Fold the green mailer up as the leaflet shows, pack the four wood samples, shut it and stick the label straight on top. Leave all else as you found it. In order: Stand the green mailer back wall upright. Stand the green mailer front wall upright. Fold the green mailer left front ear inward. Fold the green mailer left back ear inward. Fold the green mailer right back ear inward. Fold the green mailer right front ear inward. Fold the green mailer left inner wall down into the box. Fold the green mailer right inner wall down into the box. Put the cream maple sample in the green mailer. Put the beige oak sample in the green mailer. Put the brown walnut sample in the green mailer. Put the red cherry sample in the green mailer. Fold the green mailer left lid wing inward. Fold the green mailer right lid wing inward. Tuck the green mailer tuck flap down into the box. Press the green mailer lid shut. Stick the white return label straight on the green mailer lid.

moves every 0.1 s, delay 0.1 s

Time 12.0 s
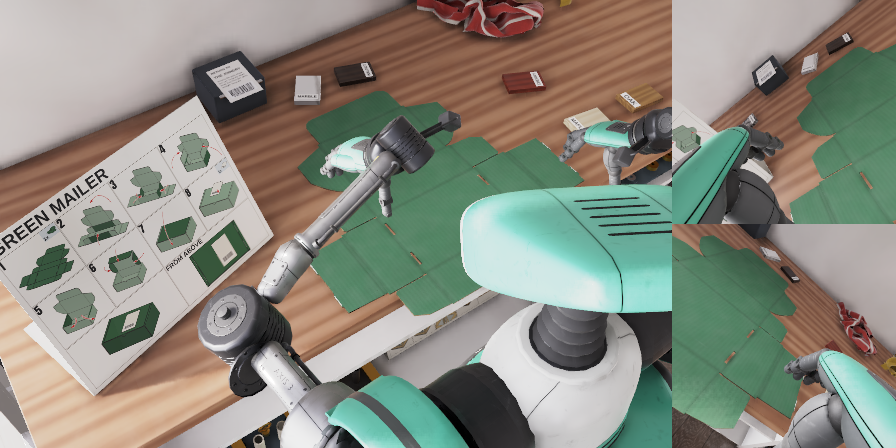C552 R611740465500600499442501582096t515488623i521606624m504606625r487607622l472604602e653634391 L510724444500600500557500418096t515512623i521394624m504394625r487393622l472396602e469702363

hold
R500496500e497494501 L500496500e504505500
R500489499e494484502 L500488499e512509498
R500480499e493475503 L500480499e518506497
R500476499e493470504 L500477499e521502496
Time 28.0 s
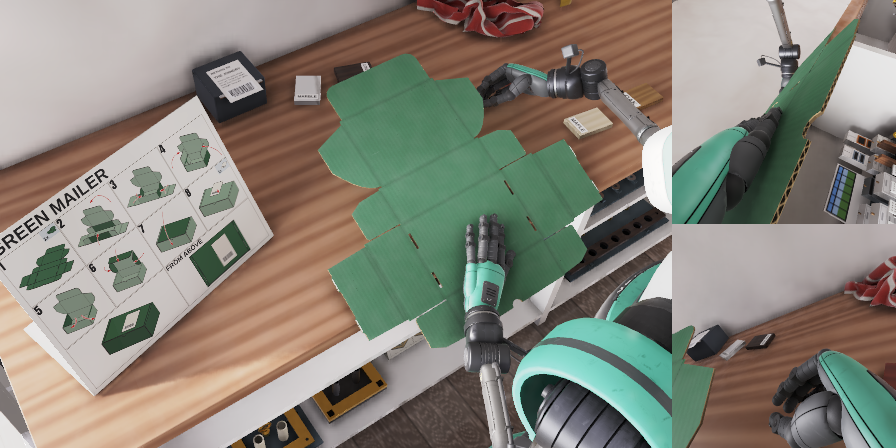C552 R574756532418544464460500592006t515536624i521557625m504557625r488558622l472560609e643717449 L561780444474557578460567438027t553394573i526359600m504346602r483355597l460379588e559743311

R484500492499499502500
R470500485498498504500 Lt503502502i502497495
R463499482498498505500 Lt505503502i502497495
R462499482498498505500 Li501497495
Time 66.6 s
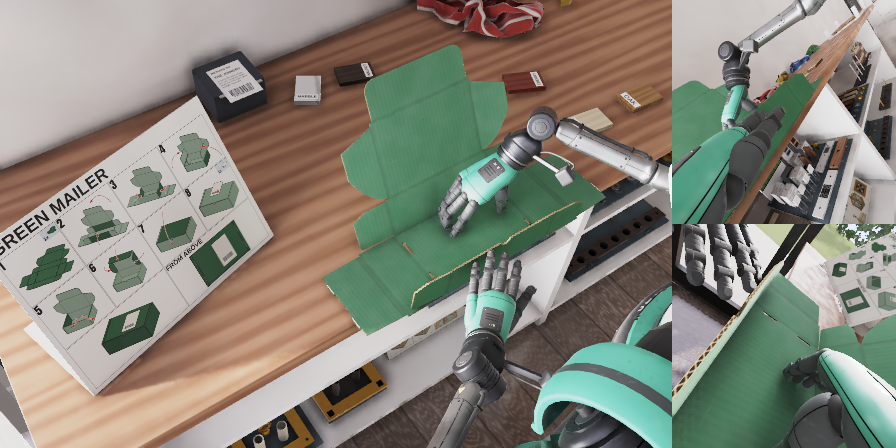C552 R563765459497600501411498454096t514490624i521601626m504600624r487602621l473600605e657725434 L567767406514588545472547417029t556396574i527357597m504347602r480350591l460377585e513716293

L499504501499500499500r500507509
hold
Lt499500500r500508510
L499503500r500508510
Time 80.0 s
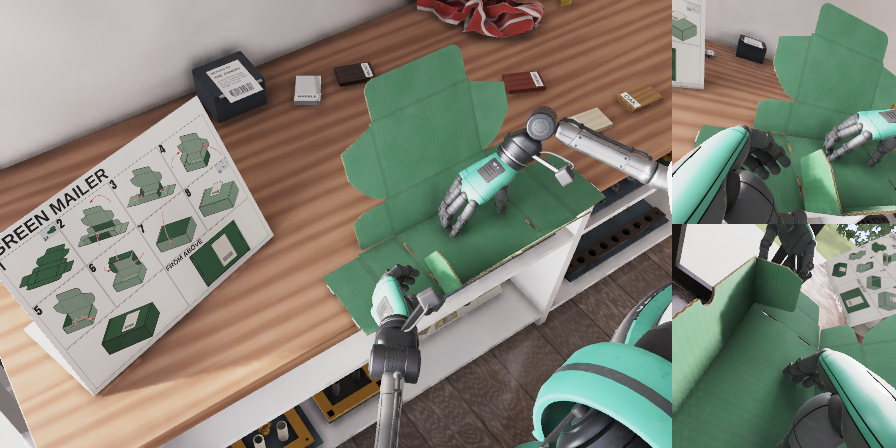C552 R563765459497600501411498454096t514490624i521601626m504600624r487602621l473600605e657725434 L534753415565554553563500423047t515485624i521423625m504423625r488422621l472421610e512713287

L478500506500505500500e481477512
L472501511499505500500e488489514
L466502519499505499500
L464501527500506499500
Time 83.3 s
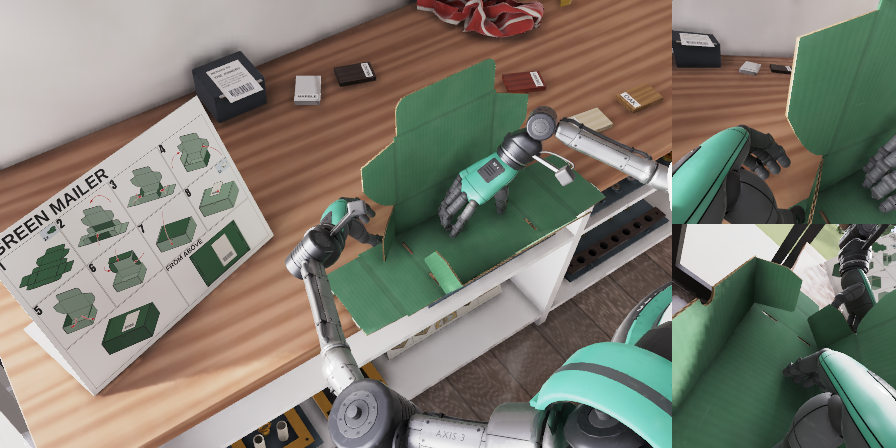C552 R563765459497600501411498454096t514490624i521601626m504600624r487602621l473600605e657725434 L515757450570567525534500406044t514482625i521423625m504423625r488422621l472421610e510710335

L500501503500500498500
L507500509503500491500
L516499514506500484500t502500500i500501500m500501500r500501500l500501500
L521499515506500483500t502495500
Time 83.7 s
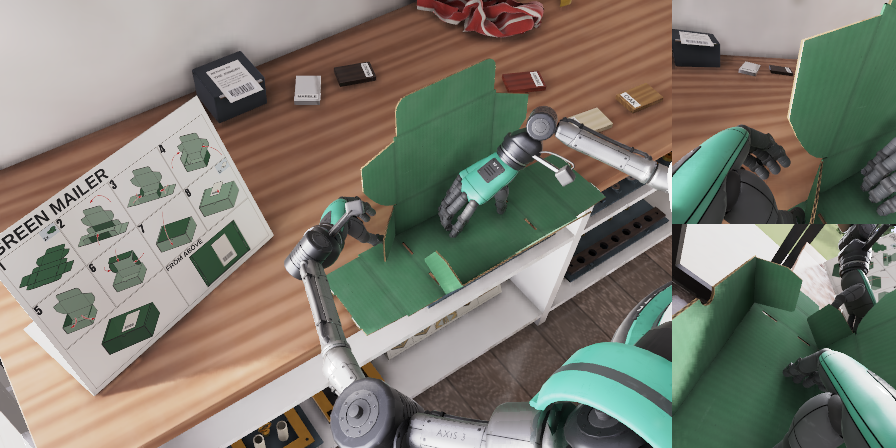C552 R563765459497600501411498454096t514490624i521601626m504600624r487602621l473600605e657725434 L516756451573563526534500406046t514484624i521423625m504423625r488422621l472421610e512711337

L522500513505501485500t502490499i500504500m500502500r500506500l500505500
L522501510504501488500t502485497i500506499m500503499
L520502507503501491500t502486497i500507499m500505499r500506500l501505500
L513502504501500495500t502494499i500504499r500504500l501504500e503503499
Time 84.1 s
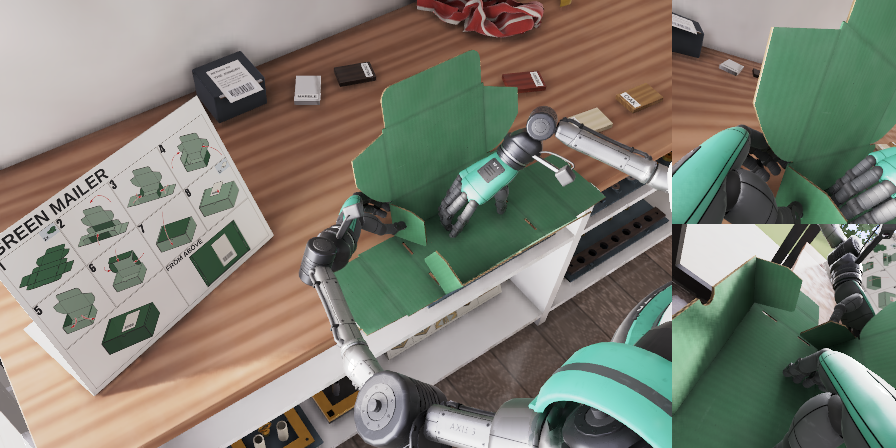C552 R563765459497600501411498454096t514490624i521601626m504600624r487602621l473600605e657725434 L526755456585543529532500405035t514476623i521427625m504425625r488427621l472425610e519716342

L506502503500499498500t501501501i500502500m500502500r500503500l500504500
L502502502500498500500t500501501i500503500m500502500r500503500
L502502502500498500500t500498500l500503500
L501502502t500495499i500504500m500503500r500502500
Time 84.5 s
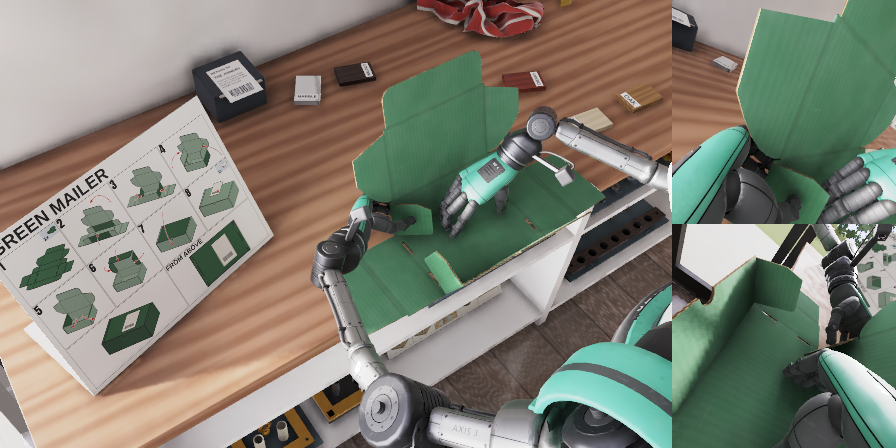C552 R563765459497600501411498454096t514490624i521601626m504600624r487602621l473600605e657725434 L530755457587539531533500406027t515471623i521430624m504429624r488431621l472429610e520718341

L502502502499499500500t501493499i500504500r500502500
L502502503499498500500t501493499i500505500m500503500l500502499
L502502503t501493499i500506499m500503500r500502500l500502499
L502501502500499500500t500494499i500507499m500503500r500503500l500503500
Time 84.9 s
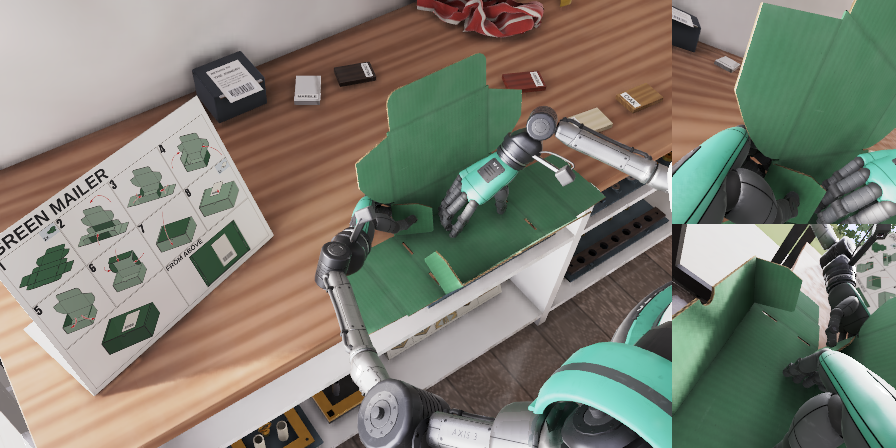C552 R563765459497600501411498454096t514490624i521601626m504600624r487602621l473600605e657725434 L531755457586539533536500407020t515467623i521432625m504432624r488434621l473432609e519718340

L502501502500498500500t500494499i500507499m500503500r500503500l500503500
L502501502m500503500r500503500
L501502502500499500500t501495499i500505499m500503500l500502500
L501502502500499500500t501500500i500501500m500501500
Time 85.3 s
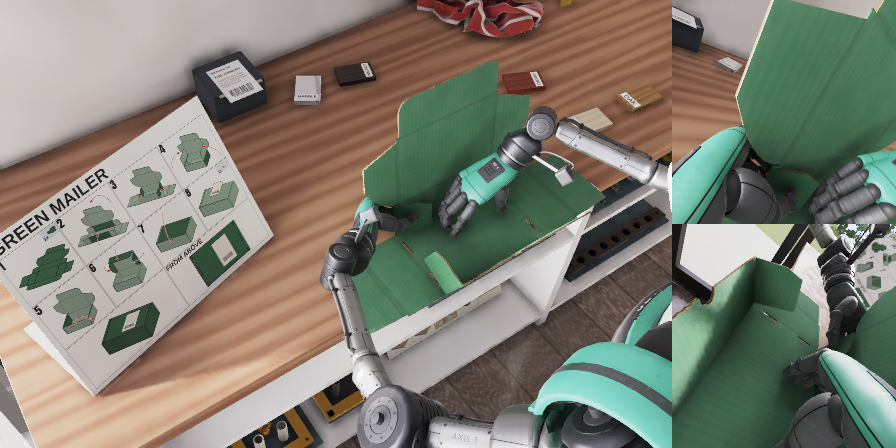C552 R563765459497600501411498454096t514490624i521601626m504600624r487602621l473600605e657725434 L532755457585539535538500407011t514463622i521437624m504436624r488437621l472435609e519719338

Lt500502501i500501500m500501500r500503500l500503500
hold
hold
Lt500499500r500501500l500501500
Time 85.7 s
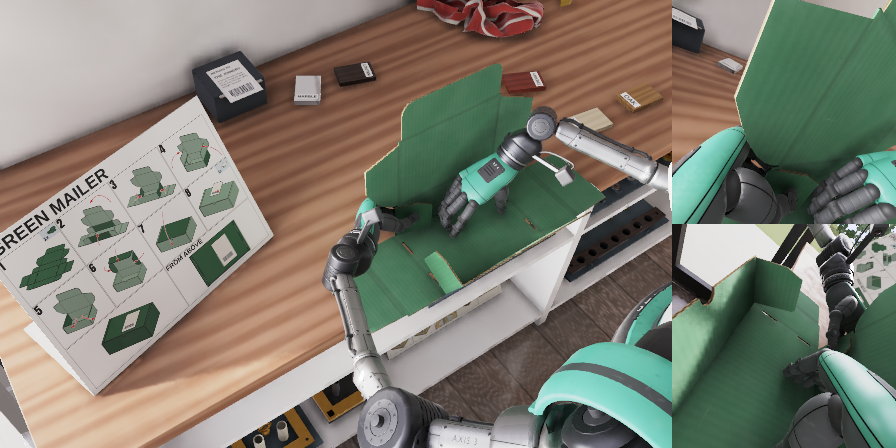C552 R563765459497600501411498454096t514490624i521601626m504600624r487602621l473600605e657725434 L532755457585539536539500408012t515464623i521437625m504437624r488440621l472438609e519719337

Lm500501500r500501500l500501500
hold
L499501500500504500500t500499500i500501500m500500501
L498501497500508500500t500501500i500499500m500499500r500499500l500499500
L496501496499509500500m500498500r500498500l500498500
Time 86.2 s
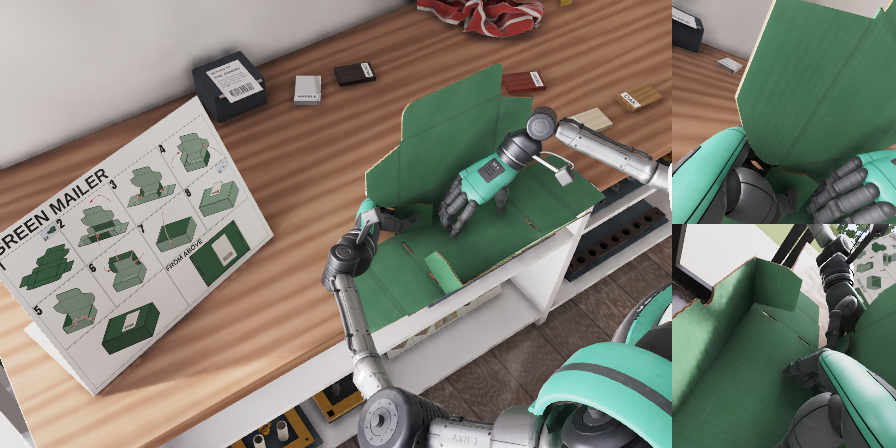C552 R563765459497600501411498454096t514490624i521601626m504600624r487602621l473600605e657725434 L532755456586539534537500407012t515464623i521437625m504438625r488441621l472439609e519719338

L494502495499508500500t500499500i500502500m500500499r500501500l500499500
L492502494500506500500t500499500i500502500r500501500
L490501494500505500500t500501500i500500499m500499500r500499499l500498500
L487501494499504499500t500510500i500494499m500492500r500491499l500490500
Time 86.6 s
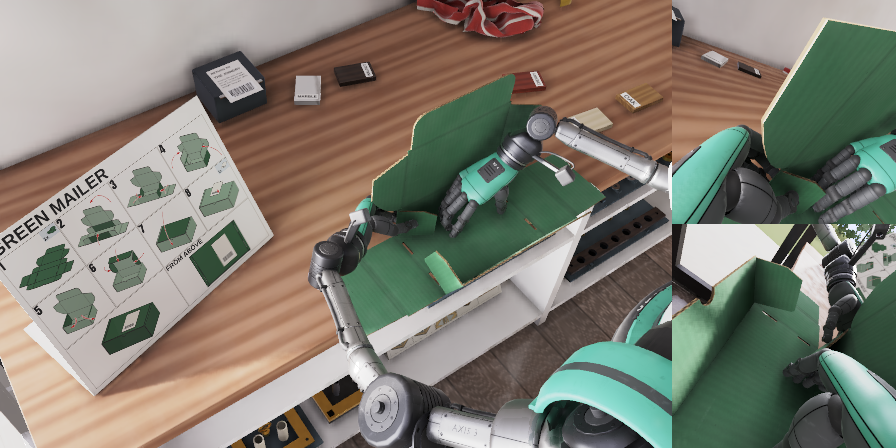C552 R563765459497600501411498454096t514490624i521601626m504600624r487602621l473600605e657725434 L531755453589539524526500403016t514466624i521434626m504436625r487438622l472438609e519717342

L484501494499502500500t500506500i500499499m500498500r500494499l500494500
L479500494498496504500t501509500i499495500m500494500r500491500l500491500
R503518499t501506501m500499502r500494500l500496502 L475498493497489509500t501504500m500498500r500496500l500496500
R503509498t501512503i500497501m500498502 L478497486496487512500t500509500i500492500m500492500r500492500l500491500
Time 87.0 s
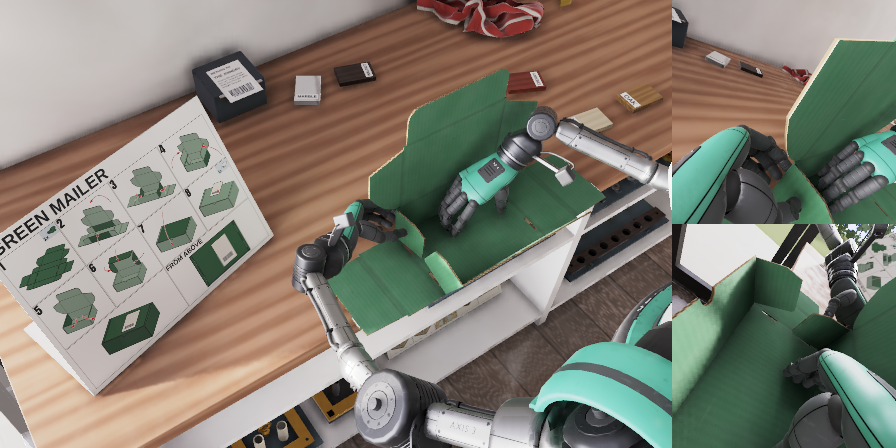C552 R563765459497600501411498454096t514490624i521601626m504600624r487602621l473600605e657725434 L524755450588541522525500403028t514474624i521430625m504431625r487431621l472430609e517716341

R504497496499499495500t501520503i500493502m500496502 L486496478496489512500t500512500i500489500m500489500r500489500l501489500e475491453
R505479494498499495500t502524503i500490502m501493502 L499494470497497511500i500492500m500491500l501492500
R506460494499500496500t501518502 L509491465497506510500l500494500
R509456494t500511500i500495501m500496500r500498500 L515483467497516514500
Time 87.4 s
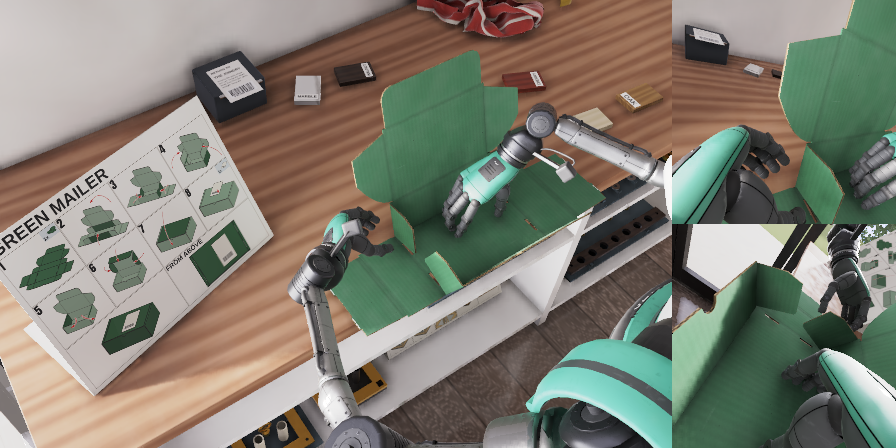C552 R565762458501600499412501453074t515507627i521595627m504597626r487596621l473596606e657724435 L518754441576557531538500408051t515485624i521419625m504419625r487419621l473418609e508713322

R512464494t500484497i500508497m500499499l500499501 L516475474497523518500
R508480497t500487497i500503497m500495499r500493500l500494502 L510481486497518513500
R503493500t500494498i500499498m500490500r500488500l500490503
Rt500506499i501496498m500488500r500488500l500491502
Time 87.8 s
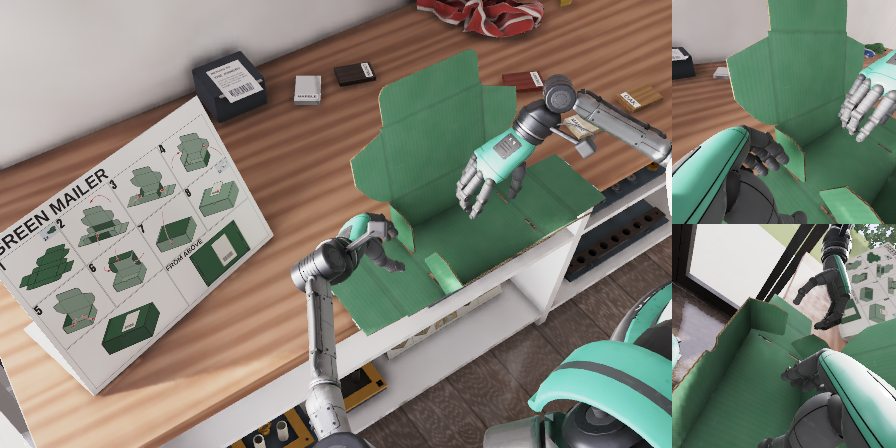C552 R569747456503600500412502453075t515504625i520595627m504593625r487594621l473594607e660720438 L523747429567573512515502401055t515488624i521418625m504418625r487418621l472415609e502705316

Rt500510499i501493499m500488500r500488500l500489501 L500500501
Rt500510500i500490500m500495500r500495500l500496500
Rt500504500i500488500m500495500r500495500l500497500
R502495500t500503500i500489500m500496500r500497500l500497500 L503495496500504503500
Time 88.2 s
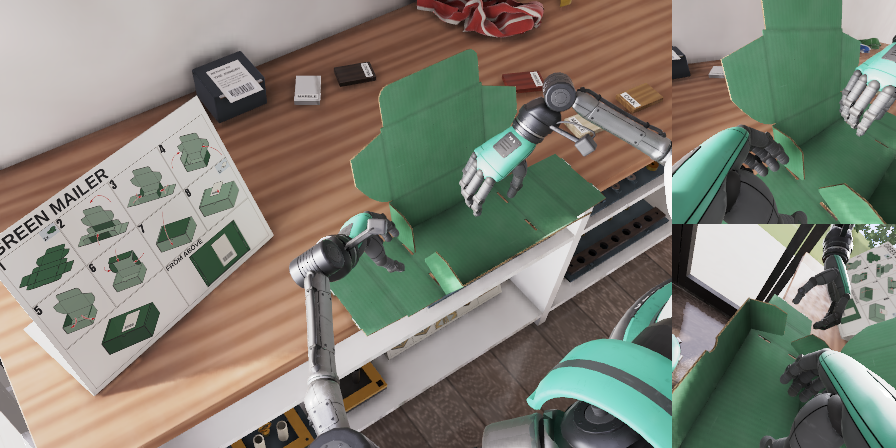C552 R568747456503600499412502453055t515513624i521586625m504579625r487579622l473581610e660720438 L523747430567573510513501401055t515488624i521418625m504418625r487418621l472415609e502705317

R506482499500501502500t500503500i500495500 L509485488499513511500
R515476502497506502500t500504500i500497500 L515478487499521517500
R531484512490516500500t500507499i500496499m500498499 L519479499501524519500
R543495521484524497500t499500500i500499500m500501500l500501500 L520484511503524519500
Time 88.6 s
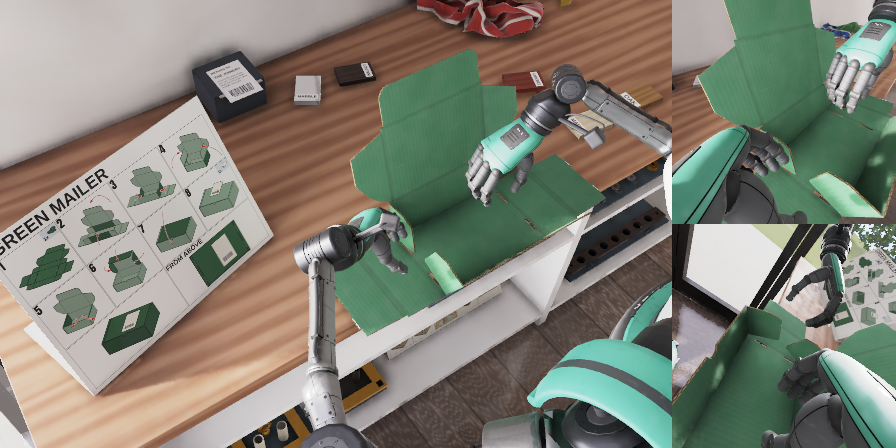C552 R571741456501600498410500457044t515517624i521577626m504575625r487576622l473578610e663719438 L526742425557582499497501400055t515488624i521418625m504418625r487418621l472415609e500701317

R547499525481527496500t499500500m500501500l500499500 L519487516504523518500
R545501527481528497500i500501500 L520489517505523517500
R539504530481528499500l500499500 L521492518506523516500
R533509533482527501500 L524495519508523514500
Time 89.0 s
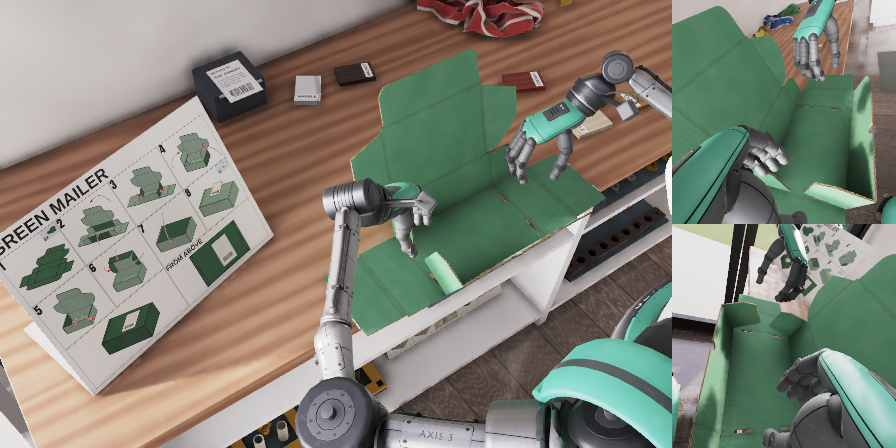C552 R590739465499596472400497494042t515519624i521576625m504576625r487576622l473578610e678716434 L533736431531595489462501407055t515488624i521418625m504418625r487418621l472415609e501697330

R526514537482527503500 L526498521509523512500e511493531
R522517540482527504500t500498500i500502500m500502500r500502500l500502500 L528501522509523511500
R520518541482527505500 L527502522509522511500
R511519541485525505500 L524507520507519509500
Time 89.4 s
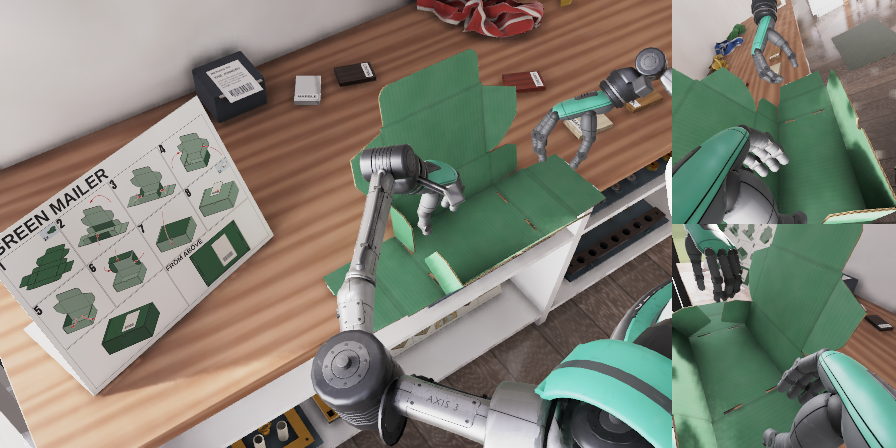C552 R601744480480585451406498535043t515518624i521576625m504576625r487577622l473578610e681718430 L543735439508599494433501426055t515488624i521418625m504418625r487418621l472415609e506694344

R491518542491522505500 L516514515504510504500
R473518543495519503500 L509521510
R464518544497518503500 L505524508
R462516540497518503500 L505529508500500500500
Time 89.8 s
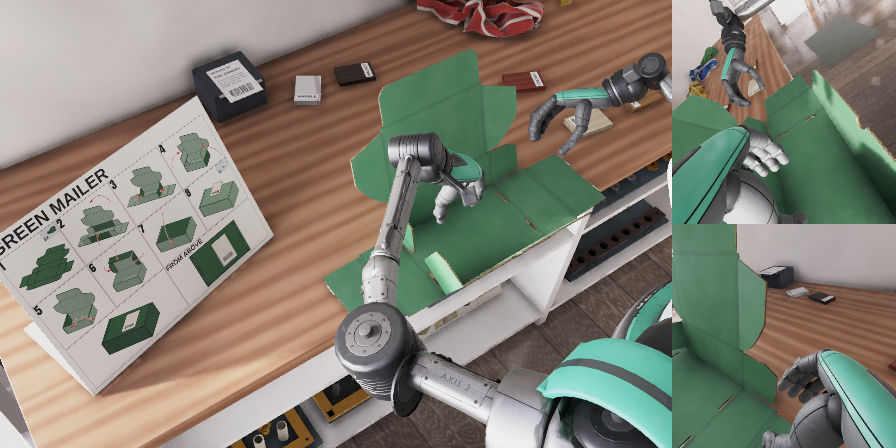C552 R599751498457573448423500564045t515517624i521577625m504578625r487578622l473579610e673720433 L551741447500600500421500439055t515488624i521418625m504418625r487418621l472415609e512696352

R463513531498517502500 L506539507
R469508520500513501500 L506545504
R482502509501507501500 L504540501e509513502
R493499502 L501528499
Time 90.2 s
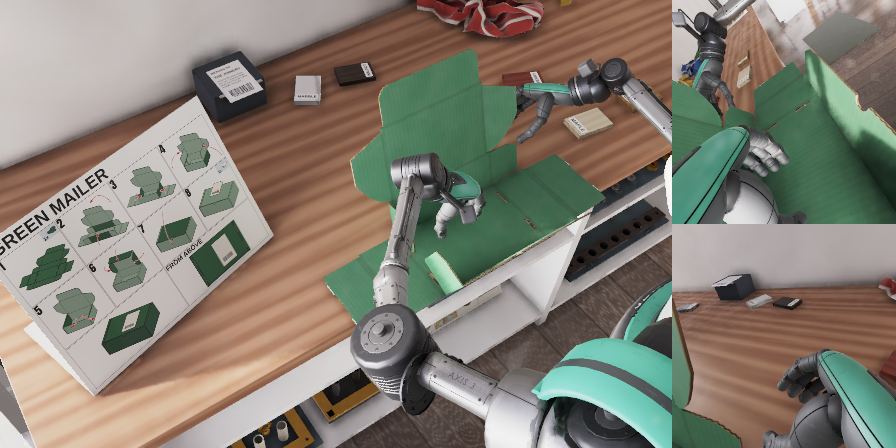C552 R584757512443569456440501580046t515517624i521577625m504578625r487578622l473579610e660721437 L553757450500600499421500439055t515488624i521418625m504418625r487418621l472415609e518702355

L500513499
hold
Lt500500501
hold
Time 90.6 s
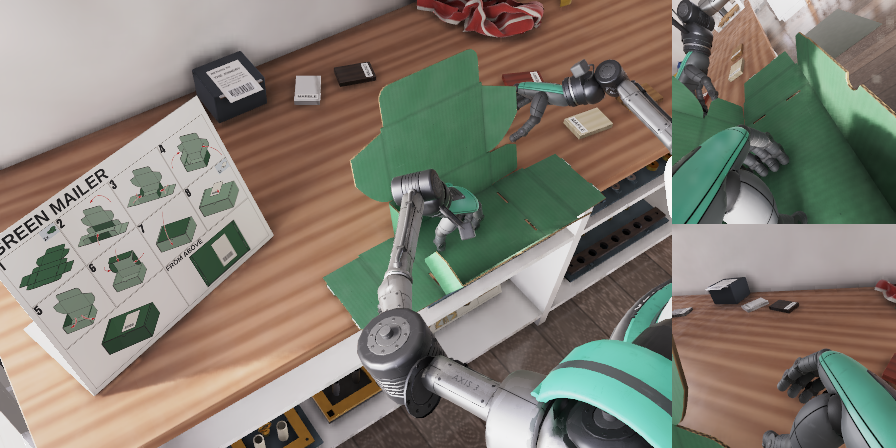C552 R582757512442569458442500581046t515517624i521577625m504578625r487578622l473579610e659721437 L553764450500600500421500439054t515488624i521419625m504419625r487418621l472415609e519704355

L500502500i501499501
L500505500
L500508499
L500510499
Li500499500
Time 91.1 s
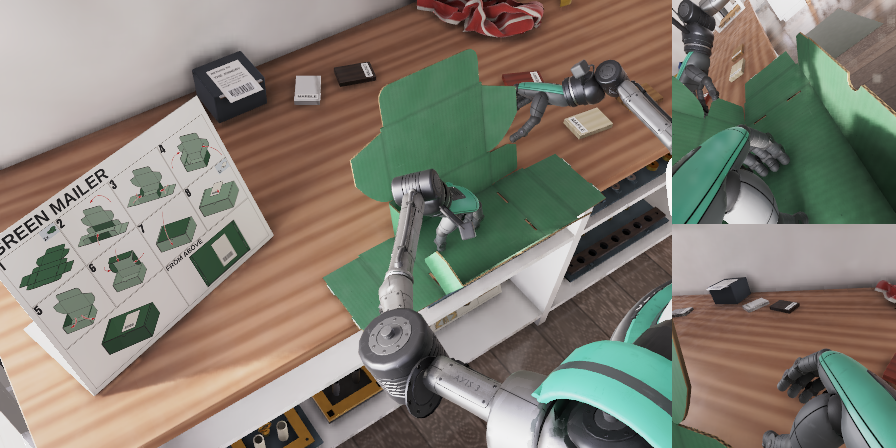C552 R582757512442569458442500581046t515517624i521577625m504578625r487578622l473579610e659721437 L553764450500600501421500439055t515489625i521419626m504418625r487418621l472415609e519704355

L499511498
Lt500499500
Li500498500
hold
R496501497 Lt500498500i500497500
R488503487 L499512498
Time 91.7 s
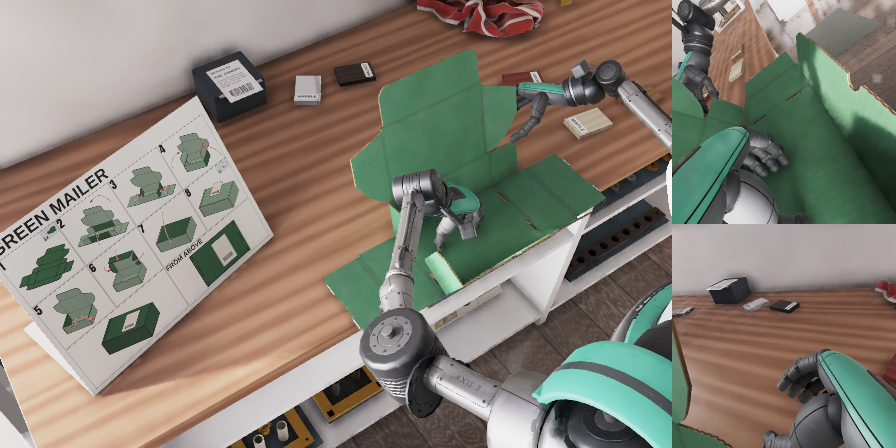C552 R582757512442569458442500581046t515517624i521577625m504578625r487578622l473579610e659721437 L554764450500600500421500439056t515489624i521419625m504418625r487418621l472415609e520704356

R486505477500498500500
R497503474500496500500 Lt499497500
R508501474499494500500 Li500497500m501499501
R509500473498491501500t501499500
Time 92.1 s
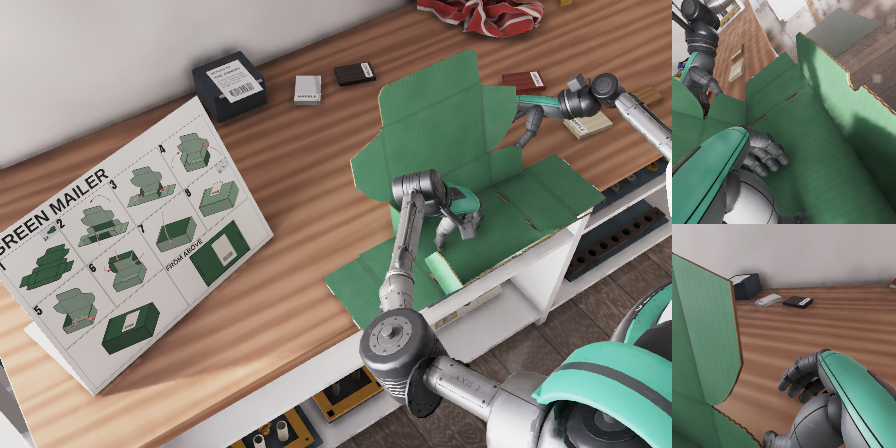C552 R580758502443570456439500579045t514517624i521577625m504578625r487578622l473579610e662725432 L553764450500600500421500439056t515489624i521419625m504418625r487418621l472415609e520704356

R503500473497490503500 Li500496501
R495499476494491507500 Lt499497500
R488498479490494510500t501500500m500499500r500499500
R481498483487497512500 Lt499496500
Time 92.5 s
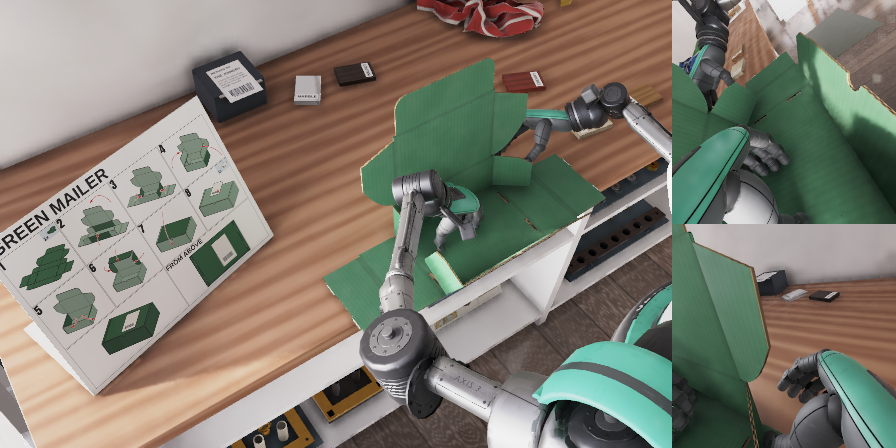C552 R580757490445562445429500570045t514517624i521577625m504578625r487578622l473579610e666727428 L553764450500600501421501439056t515489624i521419625m504418625r487418621l472415609e520704356

R479499485487498512500t501503500i500497500m500497500r500497500l500497500
R480501486489499510500t501504500i500498500m500499500r500497500 Lm500500501
R484502487492499507500t502509499i500496500m500499500r500495500l500495500
R489502491495500504500t502513498i500494499m500497499r500495500l500496500 Li500495500
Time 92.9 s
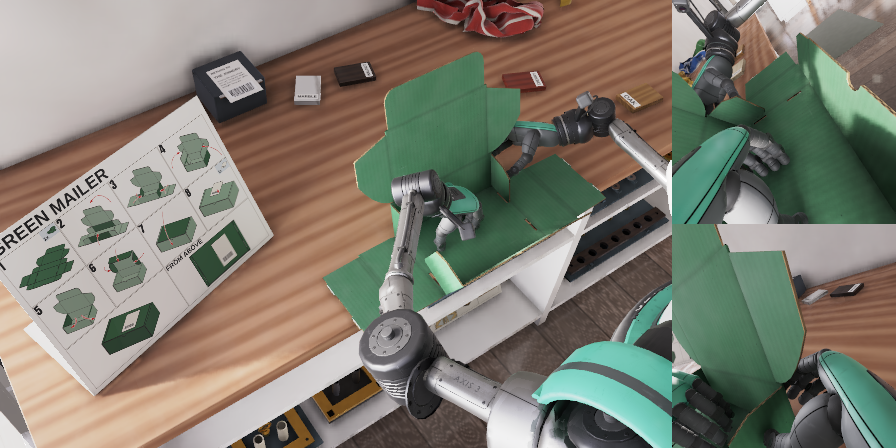C552 R572756483438543434427500569041t514520624i521575625m504576625r487575622l473577610e659730426 L553764450501600501421501439056t515489624i521419626m504418625r487418621l472415609e519704355

R493501495498501502500t501507499i500497500m500498500 Lt499496500
R496501498t501503500i500497500m500498500r500497500l500497500
R497501499500501500500t500502500i500496500m500498500r500497500l500497500
R497501500500502500500t501503500i500495499m500497500l500497500 Lt499495500
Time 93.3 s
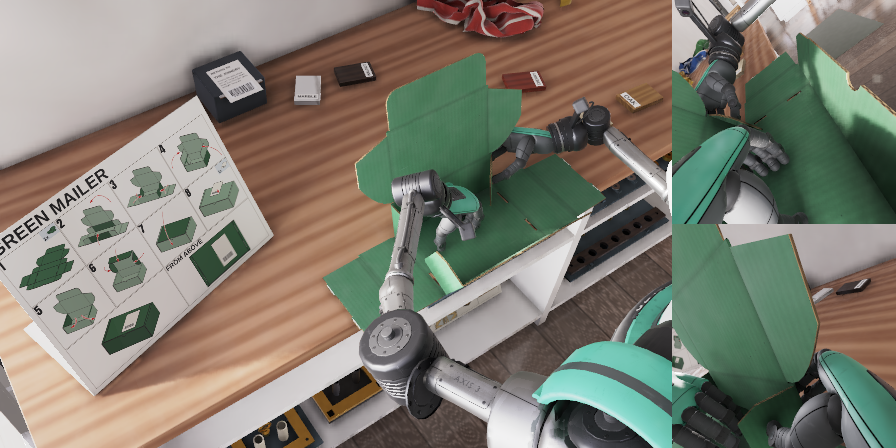C552 R570755480436539433428500569031t515527623i521572625m504573625r487570622l473572610e658732424 L553764450500600501421501439056t515489624i521418626m504418625r487418621l472415609e519704355

R497501499500502500500t501505499i500494499m500497500r500498500l500497500
R498501499500502500500t501507499i500494499m500497500r500498500
R498501500t501508499m500497500r500498500l500498500
R498501500499502500500t501508498i500495499m500497499r500498500l500498500
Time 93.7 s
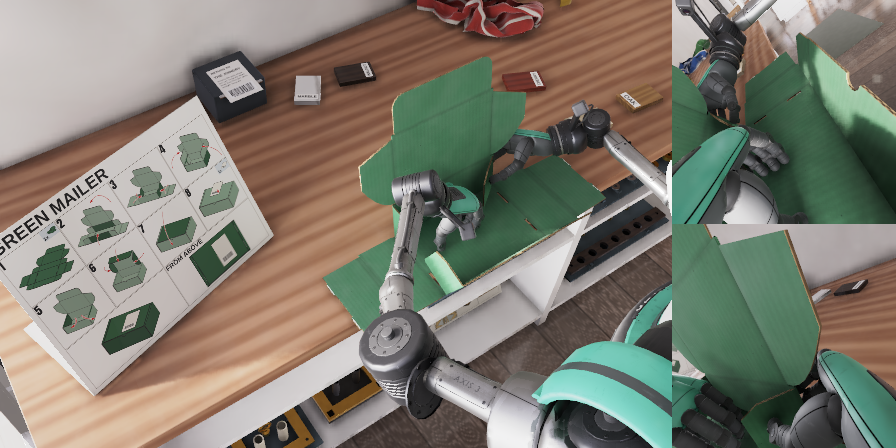C552 R569756480434539435430500571023t515530623i521568624m504570625r487567622l472569610e658733422 L553764450500600501421501439056t515489624i521418626m504418625r487418621l472415609e519704355

R497501500t500507498i500494499m500497499r500497500l500497500 Li500497500
R497501499500501500500t500504499m500497500r500497500
R497500500500501500500t499498501i500497500m500499501 Lt499494501
R498501500500501500500t500496502i500499501l500498500 Li500498500
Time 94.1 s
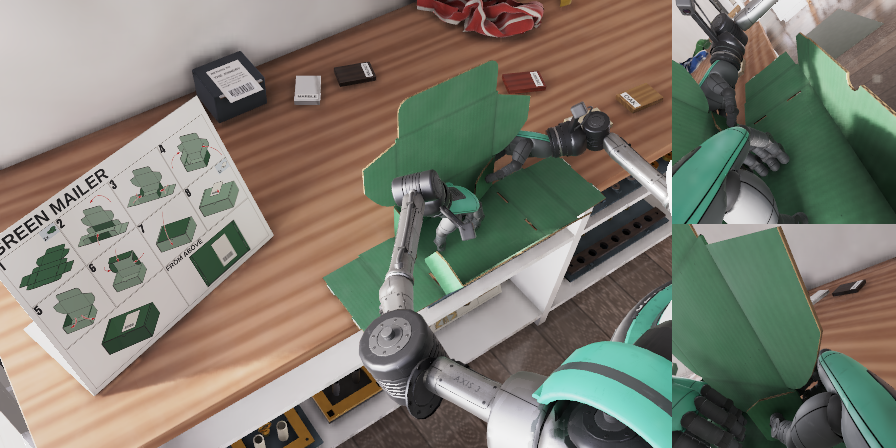C552 R568756479433539437431500572015t515535622i521564624m504566624r487564622l472566610e659733421 L553764450500600501421501439057t515489624i521417625m504418625r487418621l472415609e519704355

R499501501t500498501r500498500 Lm499500501
Rt500501500m500499500l500498500 Lt500495500m500501500
Rt500504500i500498500m500498500r500498500l500498500 Lt500491499i500504500m500502500
Rr500498500 Lt501486498i500507499m500503499
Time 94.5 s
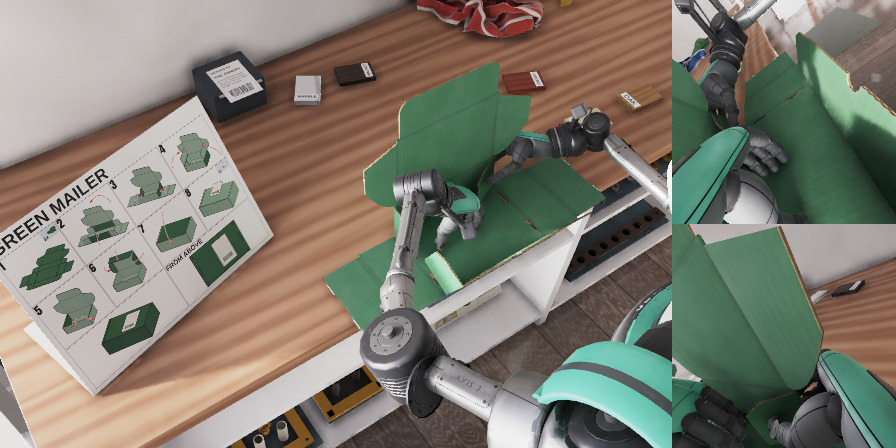C552 R568756479433539437432500573018t515532623i521565625m504566625r488562621l472564610e659734420 L554764450500600500421500439057t515489625i521416625m504419625r487418621l472415609e520704356

Rt500503499i500497499l500498500 L498513498t501484498i500508500m500504500
R499502502t500503499i500496499m500498500r500498500l500498500 Lm500503500
R498502502t500503499r500498500l500498500 Lt501489499i500506500m500501500
Lt500495500m500499500
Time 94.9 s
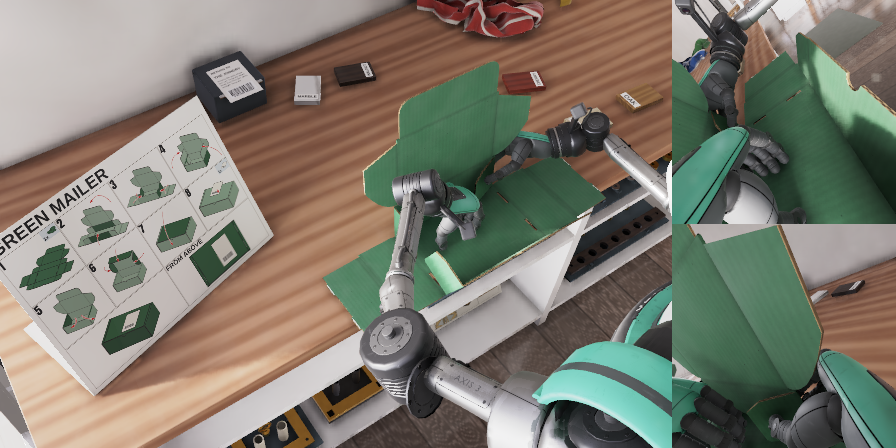C552 R568756479433539437432500573015t515534623i521563625m504564625r488560622l472562610e659734420 L554764450500600501421500439049t515484624i521417625m504422625r487418621l472415609e520704356

Lt500499500i500504500m500498500
Lt500501500i500503500
Lt500502500i500502500m500498500
R501501501500497500500t500501500i500499500 L498512498
R503501500500494500500t500499500i500501500 Lt500503501
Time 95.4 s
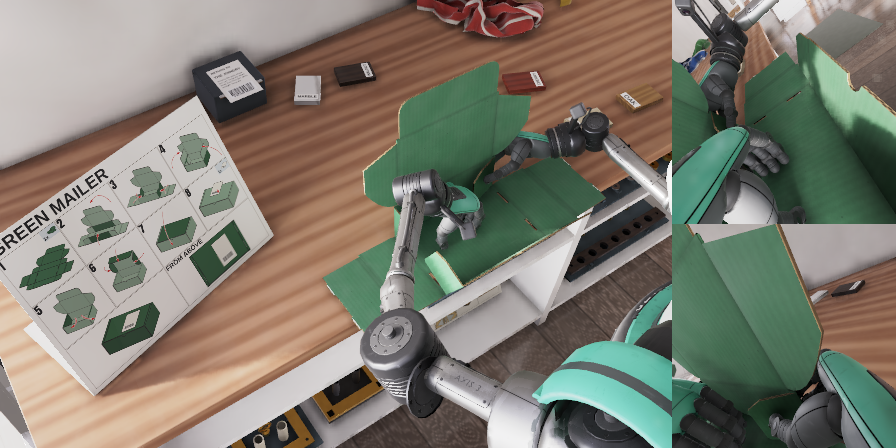C552 R567756479433539437432500573013t515534623i521563625m504563625r488559621l472561610e659734421 L554764450500600501421501439049t515483623i521418625m504420625r487418621l472415609e520704356

R505501501500492499500m500501500r500501500l500501500 L498513498
R506501501500492499500t500501500i500498500m500501500r500501500l500501500
R508501503500494500500t500501500i500498500 Lm500499501
R509501505499495500500t500500499i500499499m500501500r500501500l500502500 Lt500503501i500500501
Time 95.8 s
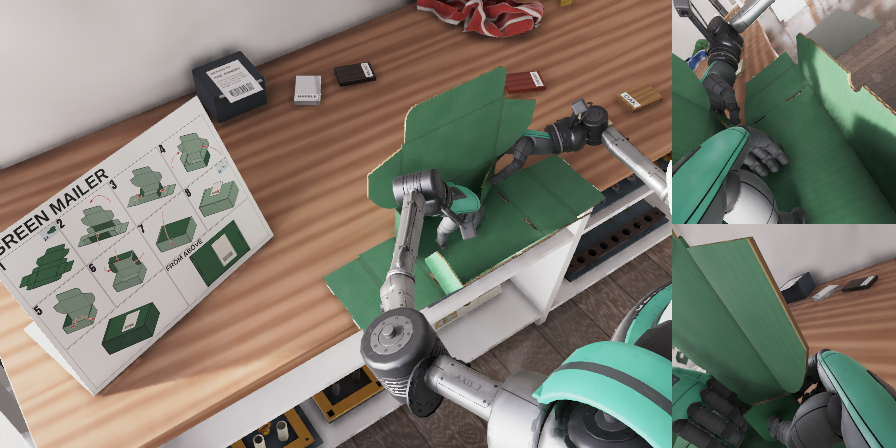C552 R570756479440540431425500566017t515532624i521566626m504564625r487560622l472562610e657732424 L554764450500600501421501439050t515484624i521419625m504420625r487418621l472415609e520704356

R509500506499496500500t500492500i500505499m500507500r500505499l500508500
R510500507500496500500t500495500i499501499m500502500r500507499l500506500
R511500511501498499500t500490501i499506500m500505500r500512499l500509500
R512500515501502498500t500496500m500502500r500506500l500505500
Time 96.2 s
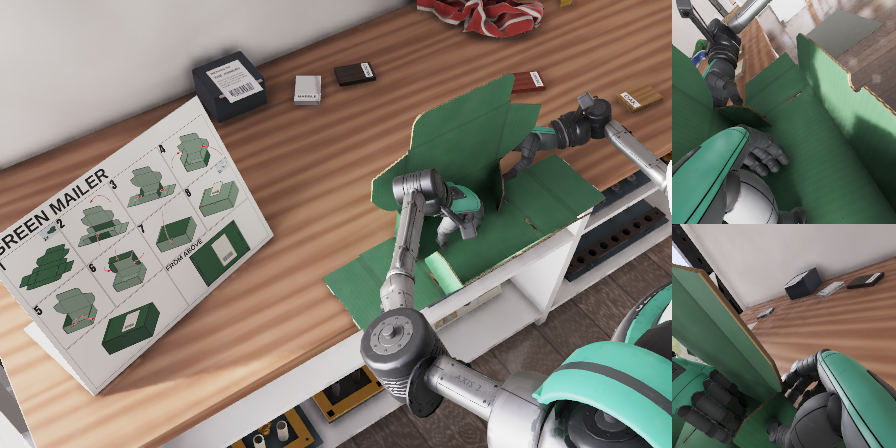C552 R574756481444539427420500561026t515528624i521569625m504568625r487565621l472568610e657729428 L554764450500600501421501439050t515484624i521419626m504420625r487418621l472415609e520704356

R515499519505510494500t500492500i500508500m500507500r500508501l500509500
R519496521511517490500t500493500m500507500r500506501l500508500
R531493515512515490500m500506500
R545492506509508491500
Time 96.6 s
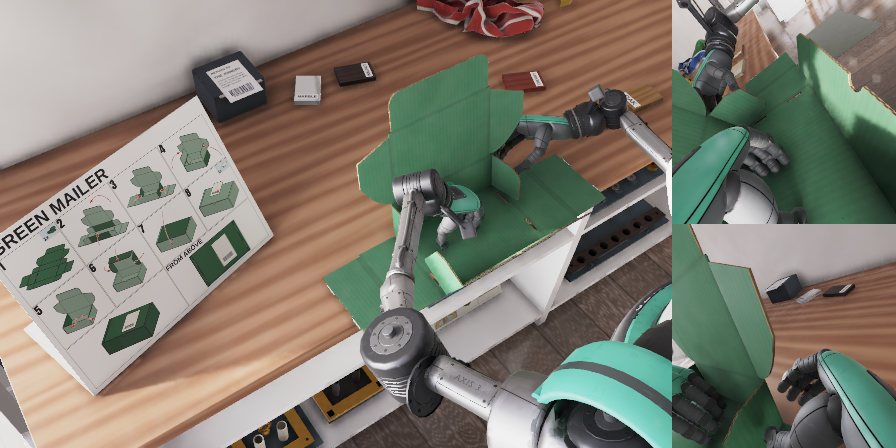C552 R581755488439550438429501570041t515520624i521576625m504574625r487575622l472577610e664729427 L554764450501600501421501439050t515484624i521419626m504420625r487418621l472415609e520704356

R548487493508500491500
R542480481508494491500
R533475468508491491500
R527473459508491491500
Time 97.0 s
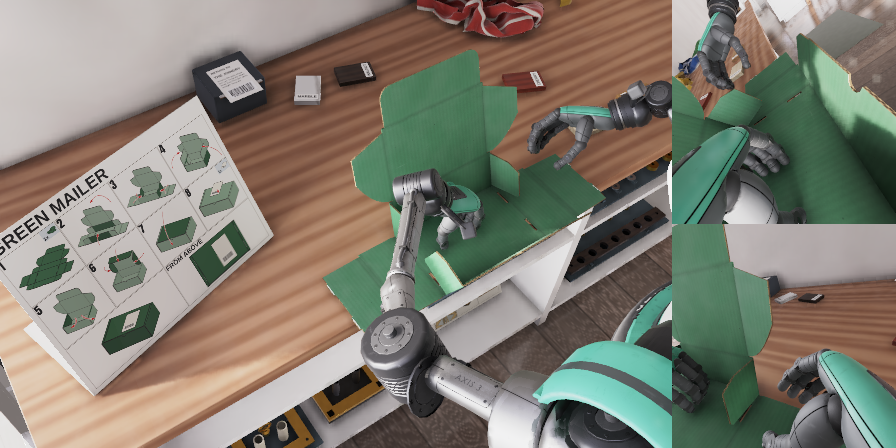C552 R600750486445565449432499573046t515517624i521577625m504577625r487577622l472580610e681726420 L554764450500600501421501439050t515484624i521419626m504420625r487418621l472415609e520704356

R524475452507491493500
R522479449504492495500
R523489447502494497500
R526500447
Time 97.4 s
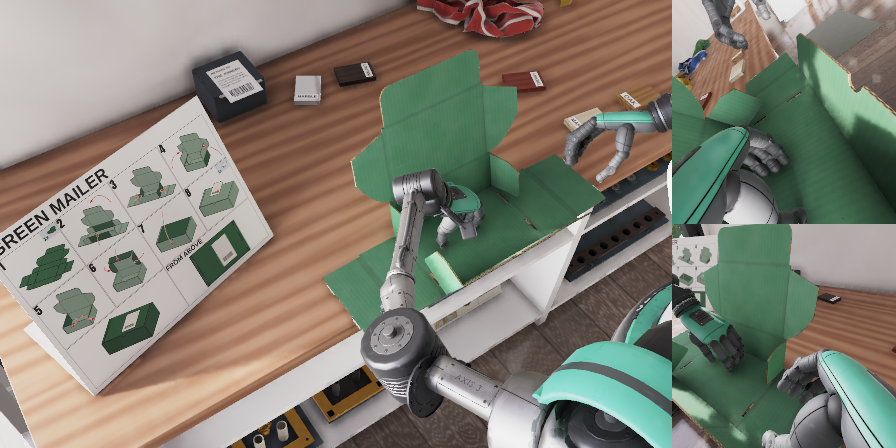C552 R612739467458576451424499565046t515517624i521577625m504577625r487577622l472580610e695722407 L554764450500600501421501439050t515484624i521419626m504420625r487418621l472415609e520704356

R525517453496499502500
R521533462492501506500
R511544478490501508500
R500547494490501508500
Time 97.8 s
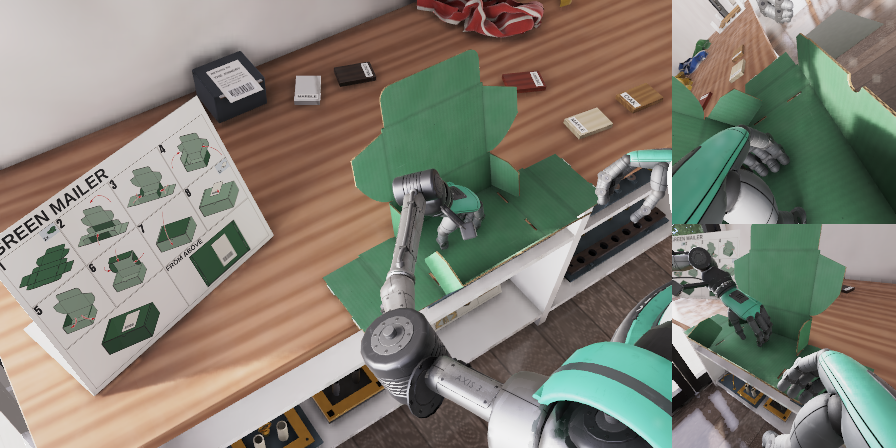C552 R622745447456574448423499564046t515517624i521577625m504577625r487577622l472580610e698723383 L554764450500600501421501439050t515484624i521419626m504420625r487418621l472415609e520704356

R495534503493501505500
R496514503
hold
hold
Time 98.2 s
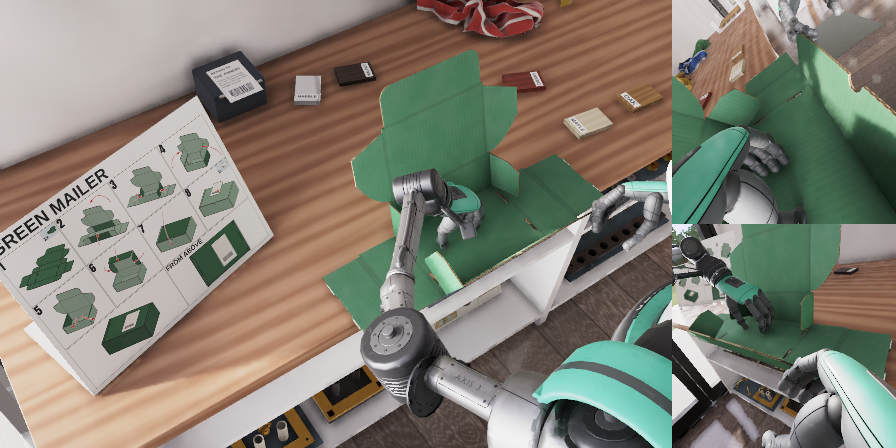C552 R622758445450564442424500565046t515517624i521577625m504577625r487577622l472580610e694726380 L554764450500600501421501439050t515484624i521419626m504420625r487418621l472415609e520704356

hold
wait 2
R500500502
hold
hold
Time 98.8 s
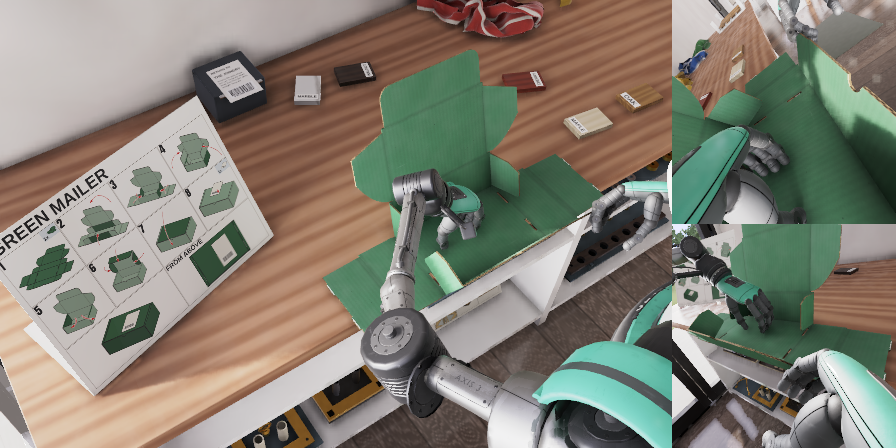C552 R622758445450565442424500565046t515517624i521577625m504577625r487577622l472580610e694726380 L554764450500600501421501439050t515484624i521419626m504420625r487418621l472415609e520704356

hold
R491500512499503500500
R482500521499506500500
R478500524499506500500
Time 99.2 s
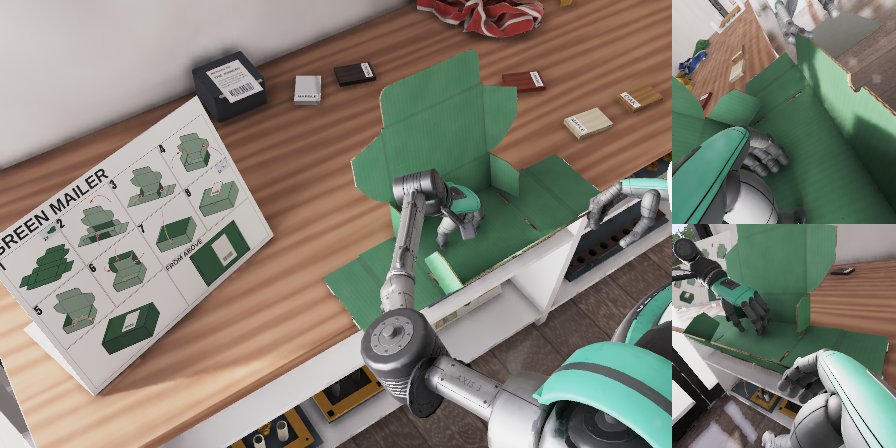C552 R620758448448564443426500567046t515517624i521577625m504577625r487577622l472580610e694726382 L554764450500600501421501439050t515484624i521419626m504420625r487418621l472415609e520704356

R477500522499506501500
R475499516498508502500i500501501
R474499508497513503500
R475498495497521504500
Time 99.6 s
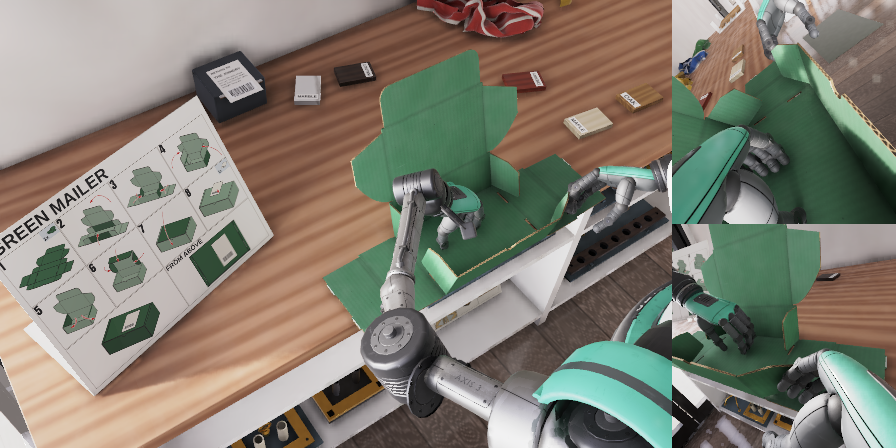C552 R610757455441562448434500575045t515516624i521576625m504577625r487577622l472580610e690730388 L554764450500600501421501439050t515484624i521419626m504420625r487418621l472415609e520704356

R476497484498526504500t500501500i500499500r500499500l500499500e494498449
R476496482498523504500t501505500i500497500m500499500e500492456
R476497486498517504500t501510499i500494499m500498500r500494500l500494500e502492473 L497513497
R476499492498510504500t501515497i500492498m500495499r500494500l500493500e503496491
